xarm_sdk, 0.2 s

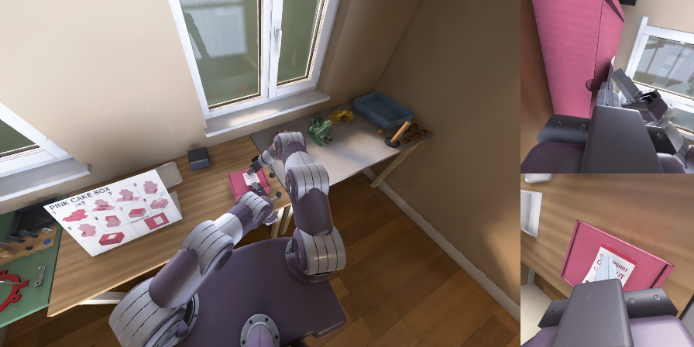R 583 -163 883, 23 56 -80, 56 -75 -36, 0. L 498 -164 878, 96 0 -27, 27 0 96, 0. Base. Camera 13 -27 1677, 55 -19 -81, -33 -94 0
right.set_servo_cartesian([583.5, -162.9, 882.5, -156.0, -29.0, 24.9])
right.set_gripper_position(0)
left.set_servo_cartesian([497.7, -163.7, 877.6, 105.5, -0.3, 90.0])
left.set_gripper_position(2)
base.move(0.0, 0.0, 0.0)

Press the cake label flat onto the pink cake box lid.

right.set_servo_cartesian([583.2, -163.4, 873.5, -156.1, -29.3, 24.8])
right.set_gripper_position(4)
left.set_servo_cartesian([497.5, -163.5, 878.0, 105.4, -0.3, 90.0])
base.move(-0.1, 0.1, 0.0)
